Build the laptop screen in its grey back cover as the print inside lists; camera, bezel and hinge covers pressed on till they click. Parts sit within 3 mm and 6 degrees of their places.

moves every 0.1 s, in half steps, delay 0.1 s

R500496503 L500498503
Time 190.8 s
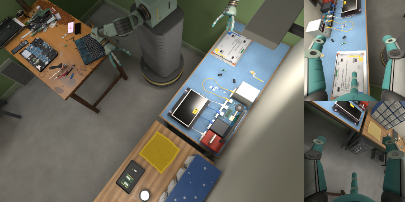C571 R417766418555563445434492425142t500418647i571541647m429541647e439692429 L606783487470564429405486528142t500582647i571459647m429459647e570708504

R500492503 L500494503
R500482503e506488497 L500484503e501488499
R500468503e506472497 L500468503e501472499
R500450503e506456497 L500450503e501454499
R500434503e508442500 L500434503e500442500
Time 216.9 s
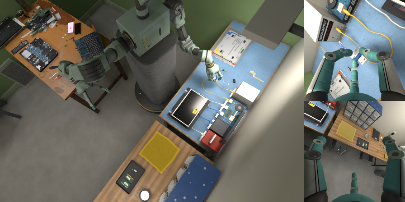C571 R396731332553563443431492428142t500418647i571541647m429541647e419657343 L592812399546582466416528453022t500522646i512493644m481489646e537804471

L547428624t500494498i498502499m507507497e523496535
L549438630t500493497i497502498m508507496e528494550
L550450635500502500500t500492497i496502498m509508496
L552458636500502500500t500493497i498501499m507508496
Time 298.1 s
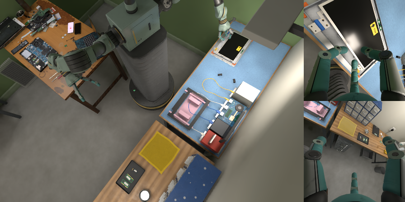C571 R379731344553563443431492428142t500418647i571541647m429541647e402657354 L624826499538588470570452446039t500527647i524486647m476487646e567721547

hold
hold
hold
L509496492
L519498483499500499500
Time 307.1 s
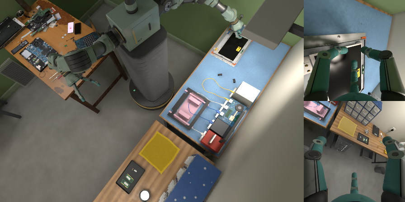C571 R379731344553563443431492428142t500418647i571541647m429541647e402657354 L659830508561576477577436496039t500527647i523486646m476486646e565752538

L421460477522534507500
L419466476522534507500
L426472477519532507500
L437478481517526507500
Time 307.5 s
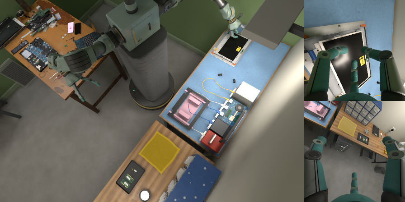C571 R379731344553563443431492428142t500418647i571541647m429541647e402657354 L648825504555580476576440476039t500527647i523486646m476486646e565738545

L454484487510520505500
L469490493505512503500
hold
hold
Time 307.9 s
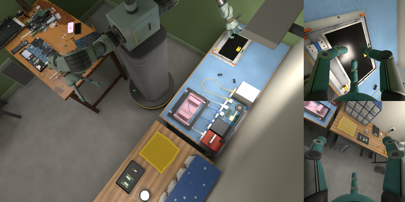C571 R379731344553563443431492428142t500418647i571541647m429541647e402657354 L642823502551583475575444465039t500527647i523486646m476486646e567729546

hold
hold
L488486489500498503500t500505500i504498500m496498500
L477478477498494504500t500513500i512494500m489494500
L459470457494486508500t500515500i513493500m487493500
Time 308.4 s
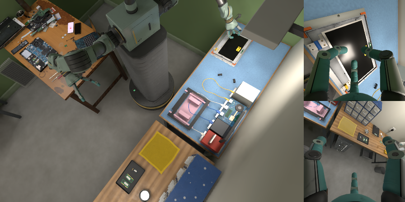C571 R379731344553563443431492428142t500418647i571541647m429541647e402657354 L641822502550583476575444465043t500530647i525485646m475485646e567728546

L438470437492478512500
L421472418489472515500i505497500
L408476405488468519500t500501500
L403478397486466520500e496540498
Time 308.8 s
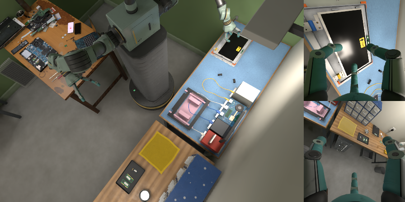C571 R379731344553563443431492428142t500418647i571541647m429541647e402657354 L632819492547585478582448475069t500543647i536479646m464479646e567724546

L400480394486464520500e490570498
L397484394487462522500e488594492
L397486394489462521500
L397486394489462521500
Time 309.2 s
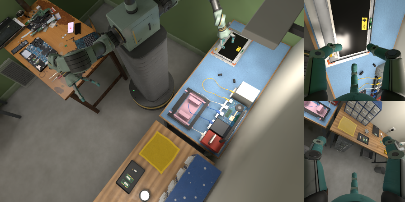C571 R379731344553563443431492428142t500418647i571541647m429541647e402657354 L616817475541589480591458497069t500543647i537479646m463479646e566735545

L399488392490462519500
L400488391490462519500
L399490389490462519500
L399492389490462519500
